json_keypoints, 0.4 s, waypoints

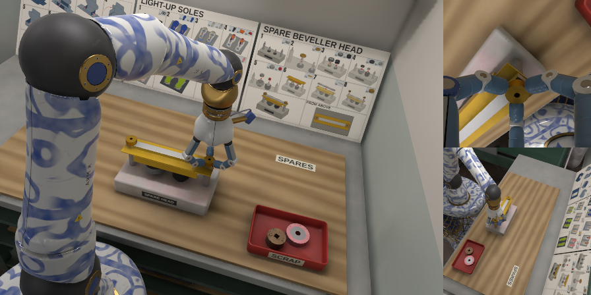R 427 -135 135, 0 0 -100, -98 -22 0, 23, tips 0 -20 131, 17 8 132, -17 9 132. Base. Camera -146 -237 721, 73 10 -67, 25 -96 13
{"arm": {"points": [426.7, -135.5, 254.9, 447.5, -130.7, 134.9, 405.6, -139.9, 134.9], "thumb": [0.0, -19.7, 131.4], "index": [17.1, 8.5, 132.4], "middle": [-17.2, 9.1, 132.3]}, "base": [0.0, 0.0, 0.000]}

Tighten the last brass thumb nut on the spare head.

{"arm": {"points": [427.0, -135.9, 254.8, 442.7, -114.0, 134.8, 411.0, -157.6, 134.8], "thumb": [0.0, -25.0, 132.3], "index": [22.3, 12.3, 132.3], "middle": [-22.6, 12.3, 132.4]}}
